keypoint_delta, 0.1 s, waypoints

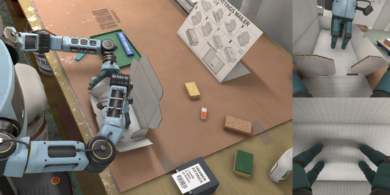R -27 1044 794, 0 100 0, -35 0 94, 69, tips 19 -43 131, 19 42 131, -19 43 131, -19 -43 131. L -66 1012 931, 17 24 -96, -96 -19 -22, 112, tips 19 95 113, 19 -92 114, -19 -95 113, -19 94 113. Base. Camera 1061, 6 75 66, 100 -8 0

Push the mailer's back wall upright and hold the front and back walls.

R500507499501499495498500503t500500500i500500501m500500501r500500501 L481491480507606537509557546t500499501i500501500m500501500r500500500 B500500500
